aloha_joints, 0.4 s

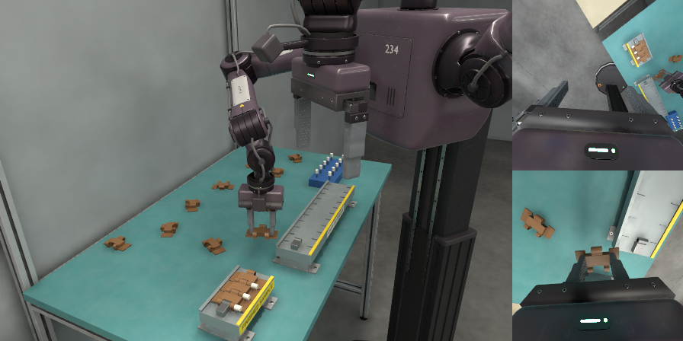R joints 74 40 -103 113 -73 -21 103, 364 -137 112, 1 0 -100, -84 53 -1, 43. L joints -20 140 38 108 -79 46 139, 438 265 482, 0 0 -100, 0 -100 0, 110. Torso joints 888. Base. Camera 716 699 684, -35 -85 -41, -92 39 -3
[-0.357, 2.451, 0.669, 1.884, -1.380, 0.799, 2.425, 1.00, 1.295, 0.705, -1.796, 1.964, -1.268, -0.360, 1.794, 0.39, 0.888, 0.000, 0.000, 0.000]

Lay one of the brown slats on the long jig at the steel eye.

[-0.359, 2.453, 0.669, 1.881, -1.379, 0.799, 2.424, 1.00, 1.317, 0.642, -1.948, 2.194, -1.247, -0.476, 2.357, 0.27, 0.888, 0.000, 0.000, 0.000]
